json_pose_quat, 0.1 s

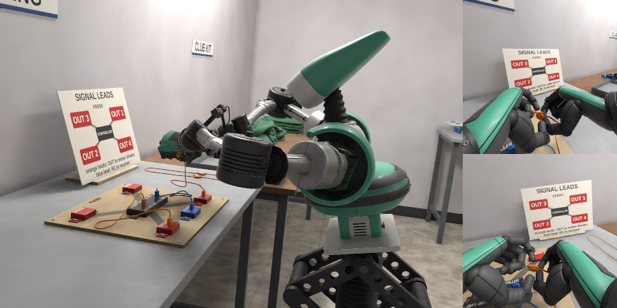R 534 22 122, 38 60 -70, 89 -43 12, 0, tips 17 38 107, 19 51 108, 7 44 65, -10 42 57, -22 41 52. L 527 28 141, 11 -69 -72, -93 18 -31, 12, tips 18 -28 106, 18 -66 107, 7 -43 74, -10 -40 66, -21 -39 60. Base. Camera 46 1324 419, 24 -95 -19, -96 -26 8
{"right": {"position": [0.534, 0.022, 0.122], "rotation": [0.156, -0.770, -0.509, -0.352], "gripper": 0.000, "thumb": [0.017, 0.038, 0.107], "index": [0.019, 0.051, 0.108], "middle": [0.007, 0.044, 0.065], "ring": [-0.010, 0.042, 0.057], "little": [-0.022, 0.041, 0.052]}, "left": {"position": [0.527, 0.028, 0.141], "rotation": [0.170, 0.546, -0.749, 0.334], "gripper": 0.012, "thumb": [0.018, -0.028, 0.106], "index": [0.018, -0.066, 0.107], "middle": [0.007, -0.043, 0.074], "ring": [-0.010, -0.040, 0.066], "little": [-0.021, -0.039, 0.060]}, "base": [0.000, 0.000, 0.000]}

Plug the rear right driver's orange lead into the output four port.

{"right": {"gripper": 0.001, "thumb": [0.018, 0.041, 0.105], "index": [0.019, 0.048, 0.106], "ring": [-0.011, 0.042, 0.057], "little": [-0.022, 0.041, 0.053]}, "left": {"position": [0.528, 0.026, 0.139], "thumb": [0.018, -0.027, 0.107], "index": [0.018, -0.066, 0.108]}}
